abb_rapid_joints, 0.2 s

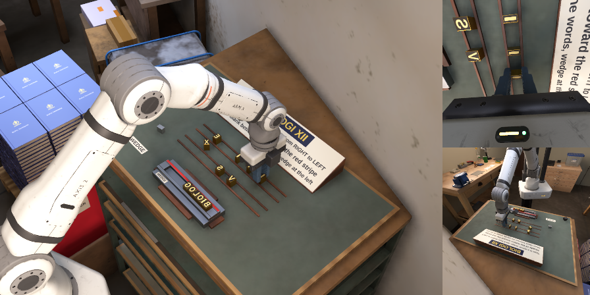R joints 29 41 91 0 48 85, 577 -288 39, 1 0 -100, 91 -41 1, 19. Torso joints 485. Camera -234 -567 1092, 60 29 -75, 44 -90 0
MoveAbsJ [29.2,40.9,91.2,0.4,47.6,84.8], vmax, fine, tool0;
g_MoveTo 19.1;
Set_torso [484.7];

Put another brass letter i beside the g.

MoveAbsJ [29.2,40.6,91.1,0.4,47.9,84.8], vmax, fine, tool0;
g_MoveTo 0.1;
